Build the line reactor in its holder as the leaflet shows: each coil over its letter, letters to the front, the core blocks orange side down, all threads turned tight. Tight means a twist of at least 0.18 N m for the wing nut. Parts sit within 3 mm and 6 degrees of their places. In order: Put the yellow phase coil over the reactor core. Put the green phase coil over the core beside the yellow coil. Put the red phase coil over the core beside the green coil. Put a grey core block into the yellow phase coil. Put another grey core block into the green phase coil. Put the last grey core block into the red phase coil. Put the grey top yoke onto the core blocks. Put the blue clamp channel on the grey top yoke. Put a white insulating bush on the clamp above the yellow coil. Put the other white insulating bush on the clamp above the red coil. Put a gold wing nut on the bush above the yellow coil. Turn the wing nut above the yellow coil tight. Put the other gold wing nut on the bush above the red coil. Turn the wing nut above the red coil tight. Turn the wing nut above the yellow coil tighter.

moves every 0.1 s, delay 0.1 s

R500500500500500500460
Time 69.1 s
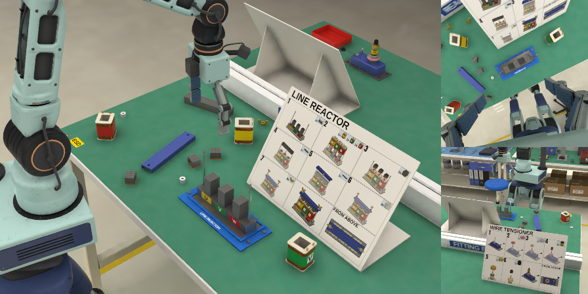C537 R497715556500600501545500411138e427608517

R503504508500498500460
R506511521500494500460
R511520537500488500460
R515526549500483500460
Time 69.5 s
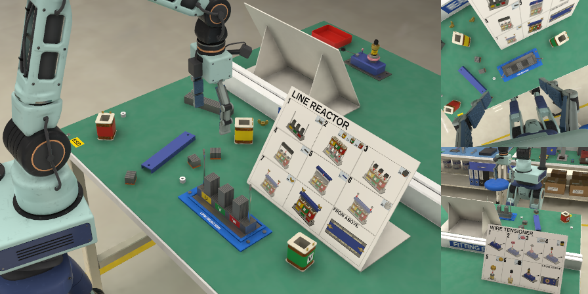C537 R499718562500600500550500414112e430609519

R517529556500479500473
R517530558500476500500
R517530558501475499500
R517530557501474499500
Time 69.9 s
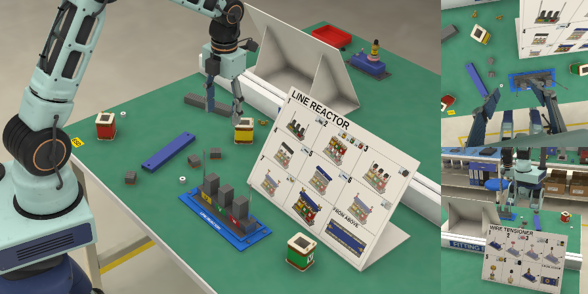C537 R506730586499600499576500435078e445619535

R517531559501473499500
R518531559501473499500
R518530558501475499500
R518530558502477499500
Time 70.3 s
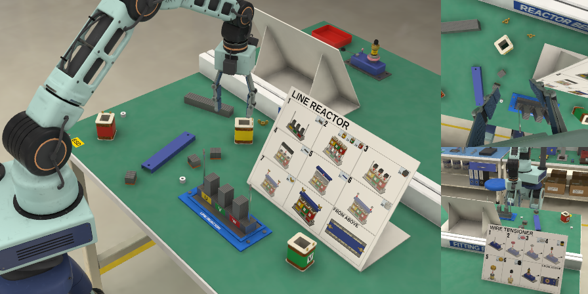C537 R514744611499600499595500469078e459636551

R517530555502481499500
R515529550501485499500
R511527537501491499500
R507524523
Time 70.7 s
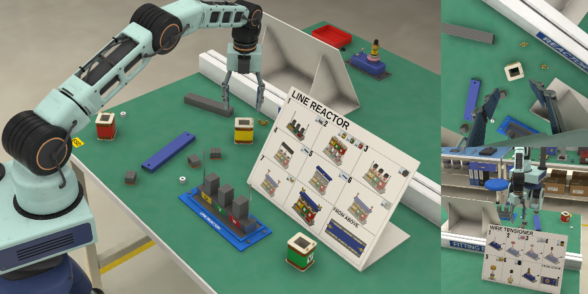C537 R520757634499600499600501495078e467663566

R505515511
R502507504
R501501501
hold
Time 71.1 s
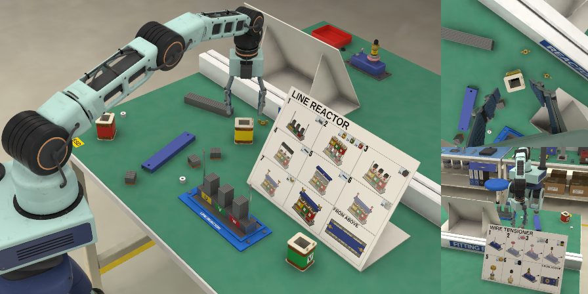C537 R522762638499600500600501496078e468676571

hold
hold
hold
R500510500
R500521500
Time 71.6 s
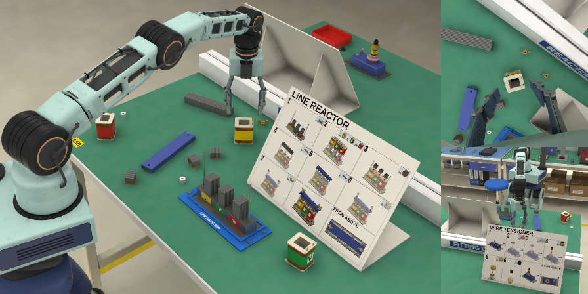C537 R522762638500600500600500496078e468676571

R500528500
R500527500
R500521501501500499500
R500514501
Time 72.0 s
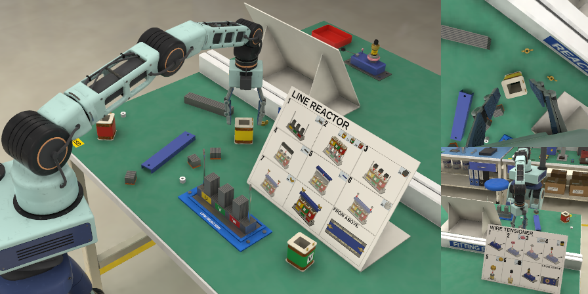C537 R522773638500600500600500496078e469681571

R500506500
hold
hold
R501500500500500500464
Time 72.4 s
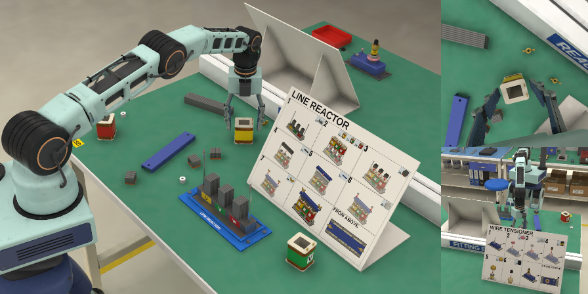C537 R522777638500600501600500496078e469682572

hold
R500500500
hold
hold
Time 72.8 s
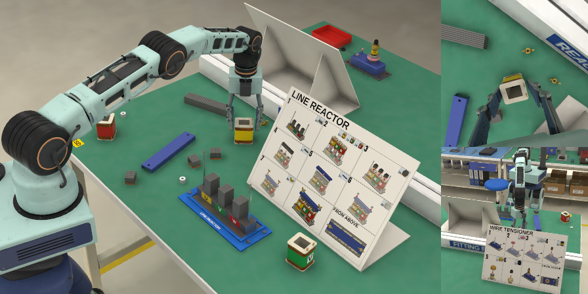C537 R522777638500600501600500496059e469683572

hold
hold
hold
R500486500
R499471497500502500500
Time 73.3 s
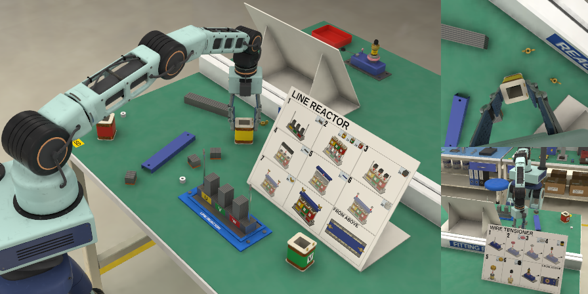C537 R522776638500600501600500496055e469683572

R496456484500511500500
R490451469500523500500
R488455459500534500500
R486464455500541501500
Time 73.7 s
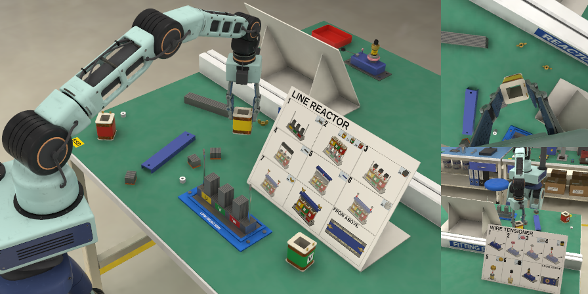C537 R520761631501600501598499478055e467662566

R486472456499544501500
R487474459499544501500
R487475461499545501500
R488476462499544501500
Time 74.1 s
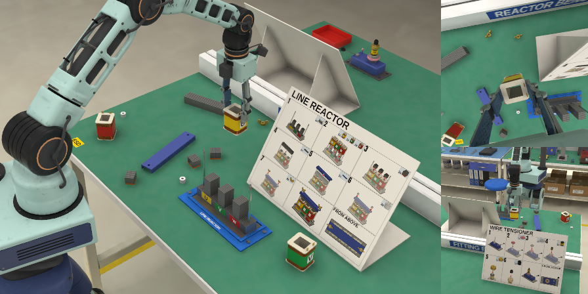C537 R514748612501600501565500424055e458639556

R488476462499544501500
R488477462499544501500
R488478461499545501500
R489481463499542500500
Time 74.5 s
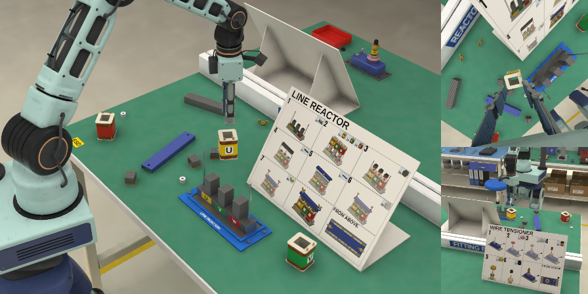C537 R508738595501600501502501400042e447626547

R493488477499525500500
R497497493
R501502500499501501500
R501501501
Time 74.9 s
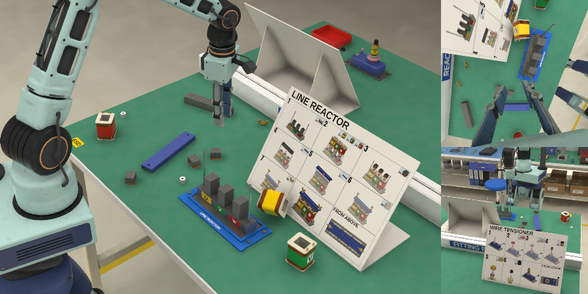C537 R505732585501600501464501407042e441620542

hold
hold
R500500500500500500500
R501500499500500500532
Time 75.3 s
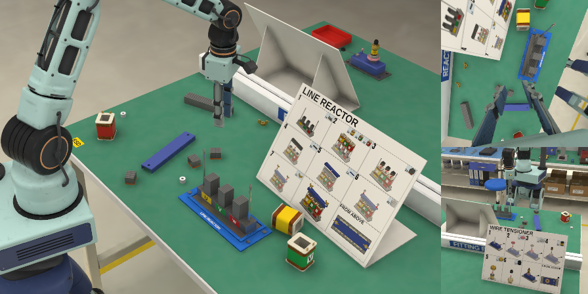C537 R505732585500600500463500407042e441620542

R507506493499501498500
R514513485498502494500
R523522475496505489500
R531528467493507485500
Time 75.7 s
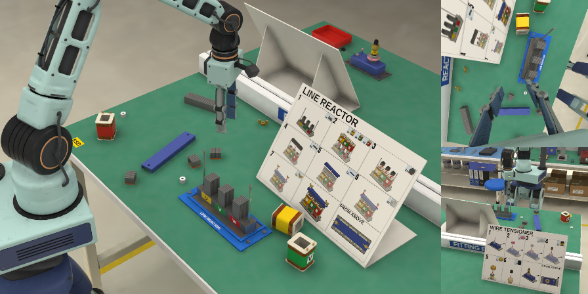C537 R508735582504600499462500408065e442621543

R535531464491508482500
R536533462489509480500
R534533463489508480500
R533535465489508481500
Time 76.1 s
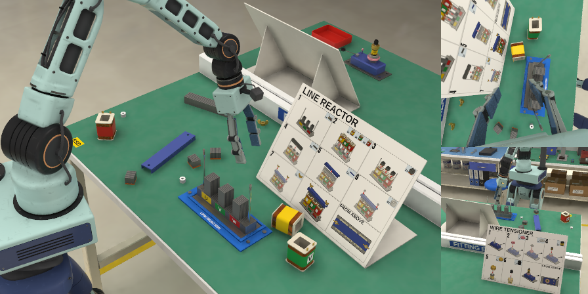C537 R525751564530593482449500414074e441629556

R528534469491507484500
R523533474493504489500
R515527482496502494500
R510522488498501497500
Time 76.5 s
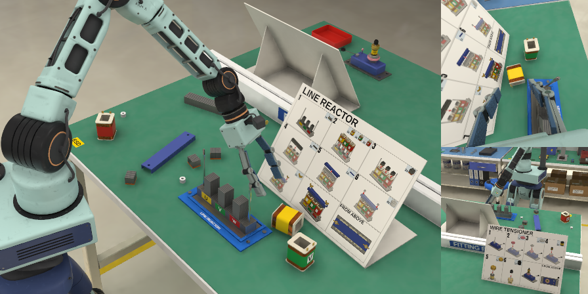C537 R536765552545583468442500419074e444646572

R505513494
hold
hold
hold
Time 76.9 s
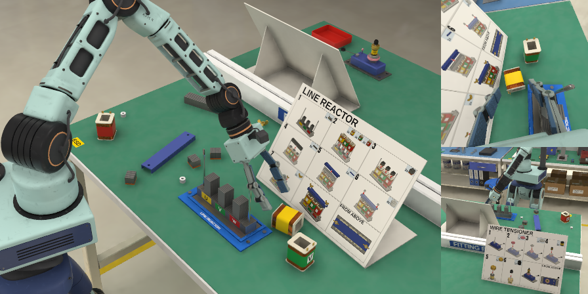C537 R538770549546582466441500419074e445649573

hold
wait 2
R506510495
R512520491
R515525489
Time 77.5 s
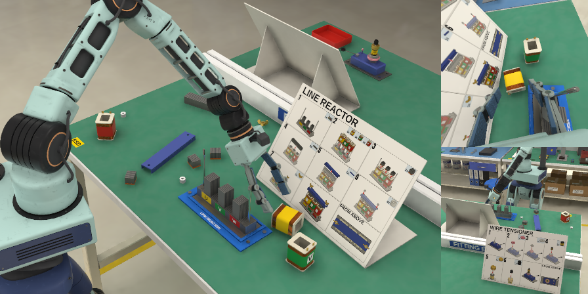C537 R539773548546582466441500419074e446650573

R515524490
R512521492
R509515494
R504508496
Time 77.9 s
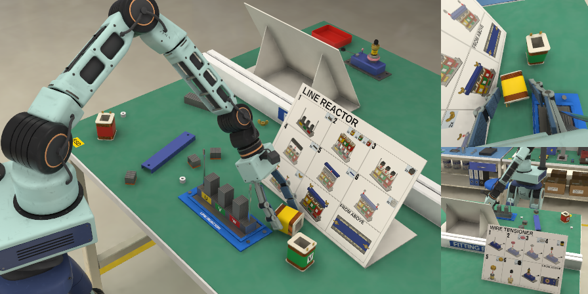C537 R545782544546582466441500419074e454659574

R501503499
hold
R500500500501500500462
hold
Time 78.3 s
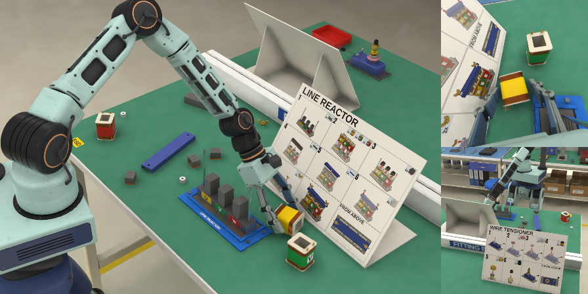C537 R546784543546582466441500419074e456661574

hold
hold
hold
hold
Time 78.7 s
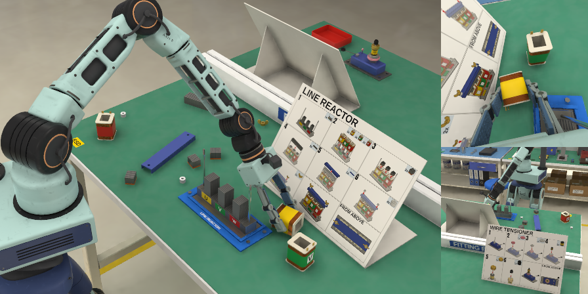C537 R546784543546582467441501419055e456660573

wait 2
R500487500
R500471500
R500452501
R499439501
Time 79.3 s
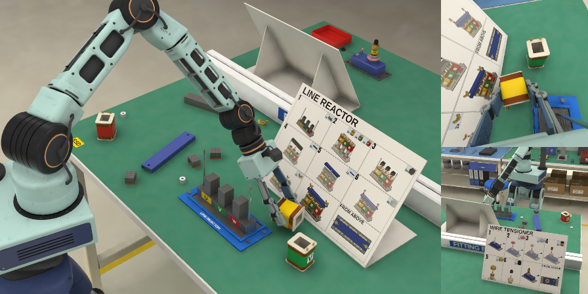C537 R546776543546583467441500419055e455656572

R498437501501496502500
R496442502502490505500
R495454502504481509500
R494466504506474513500
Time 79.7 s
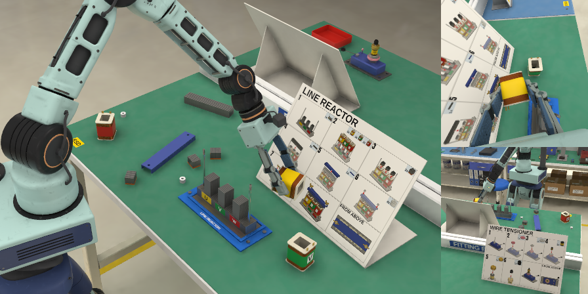C537 R544749544544587478455500411055e448629551

R492472505505471515500
R491473507504469516500
R488475508502467517500
R486478509500466518500
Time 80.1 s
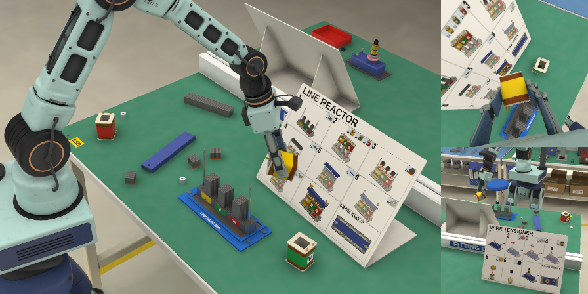C537 R540739546529596497493499400055e452620530

R483483510498465519500
R480489511495465518500
R479494511493466517500
R478497511491466516500
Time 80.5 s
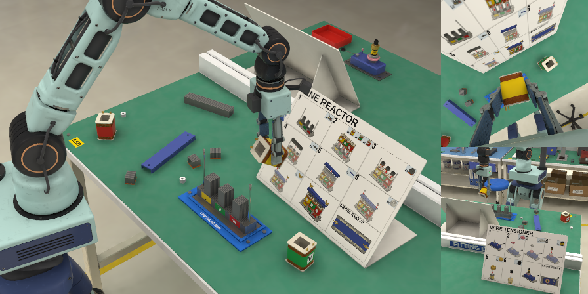C537 R532733550502600500545499411055e458622521

R479500510488466515500
R479501509486466513500
R479501510485466511500
R479500510484466509500
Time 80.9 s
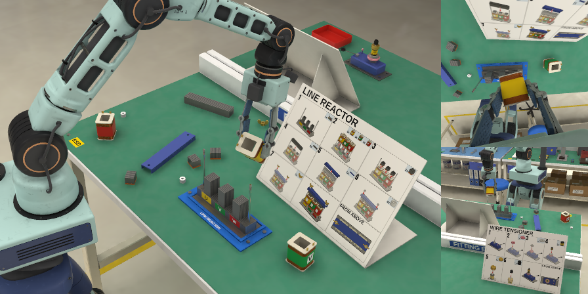C537 R523733554486596478583500445055e464628528

R479500510483467506500
R479500509482466504500
R479500509482467502500
R479501510482467500500
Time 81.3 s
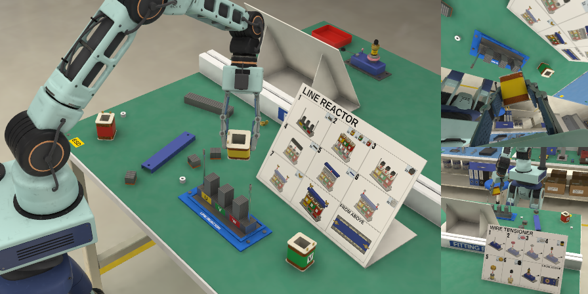C537 R514734558498585448600499494055e462632540

R478502511482467497500
R476505512482467495500
R475513513484469494500
R476522513486473493500
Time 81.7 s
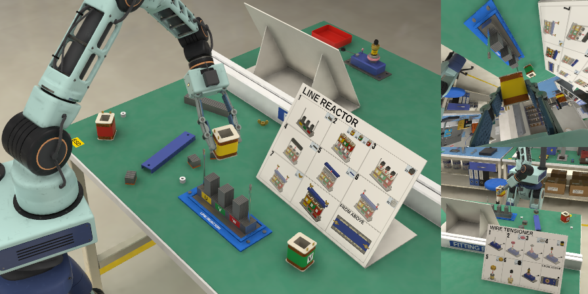C537 R503737564538565434587499549055e449631554

R481532510491481495500
R489539505497492498500
R496536501
R499526500
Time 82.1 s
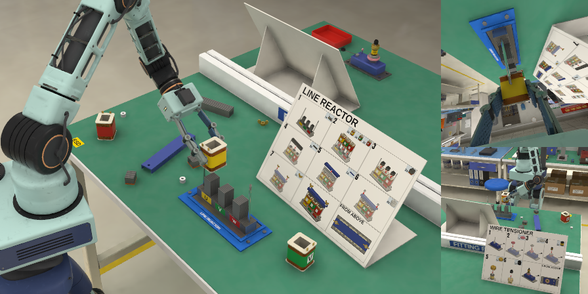C537 R497751567552557436577500563055e447638563

R499514501
R499504500500500500500
hold
hold
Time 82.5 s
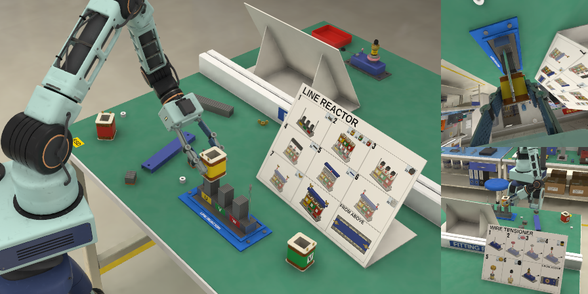C537 R497757567552557436578500563055e448643567

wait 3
R499499500
R498501501
R498503502
R498504502e504506503
R498504502
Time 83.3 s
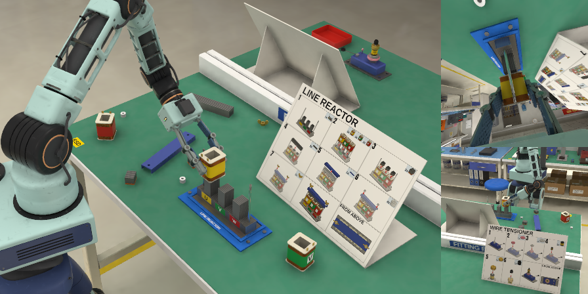C537 R497758567552557436578500563055e448643567

R499504501
R500505500
R500504500
R500504500
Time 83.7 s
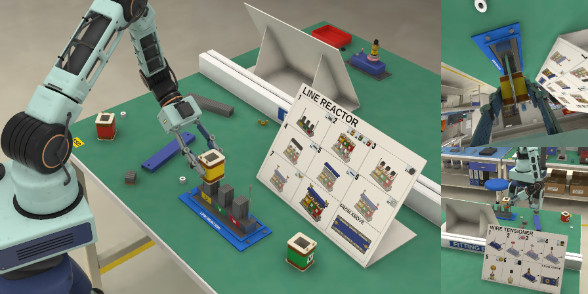C537 R497760568552557436578500563055e450645568

R499504500
R499504500
hold
hold
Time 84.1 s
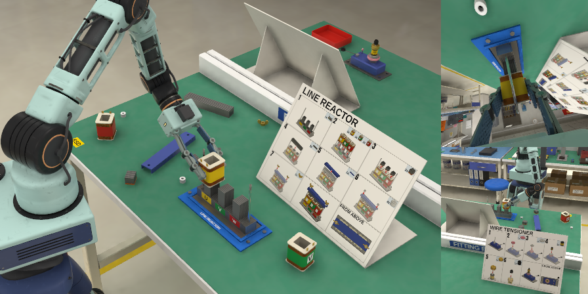C537 R496762568552557436578500563055e450647569

hold
R500503500
R500508500
R500512500
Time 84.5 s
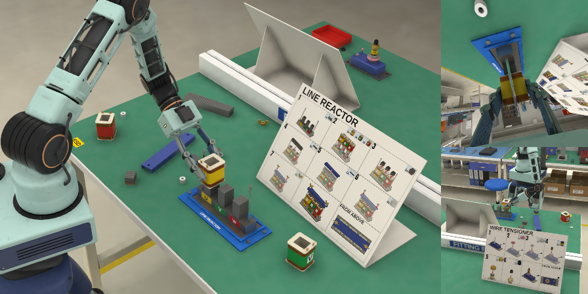C537 R497764568552557436578500563055e450648569

R499514500
R499514500
R499512501
R500509500
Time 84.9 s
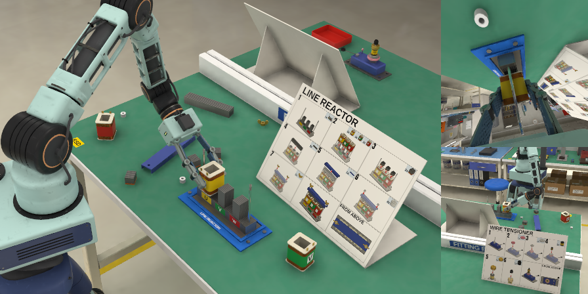C537 R496771568552557436578500563055e451653573

R500506500
R500504500
R500503500500500500512
hold
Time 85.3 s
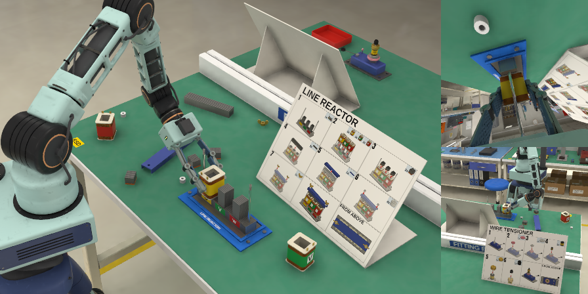C537 R497773568552557436578500563055e452655573

hold
hold
hold
hold
R500485500
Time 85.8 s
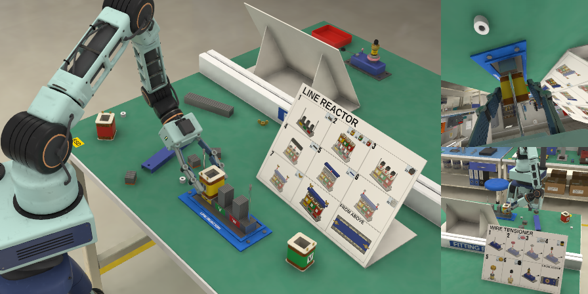C537 R497773568552557436578500563067e452655574

R501468499500500500510
R505454494500501500500
R512447487501503501500
R524455475506512505500
